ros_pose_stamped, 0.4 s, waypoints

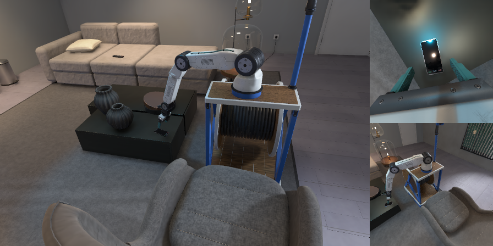R 5 -689 367, -11 -33 -94, -94 33 0, 90. Camera 1518 -34 1491, -79 -24 -57, -25 97 -5
pose: {position: {x: 0.0052, y: -0.6895, z: 0.3670}, orientation: {x: 0.571, y: -0.802, z: 0.103, w: 0.144}}
gripper: {position: 0.0904}

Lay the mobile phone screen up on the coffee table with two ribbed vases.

pose: {position: {x: 0.0155, y: -0.6604, z: 0.4214}, orientation: {x: 0.571, y: -0.802, z: 0.102, w: 0.142}}
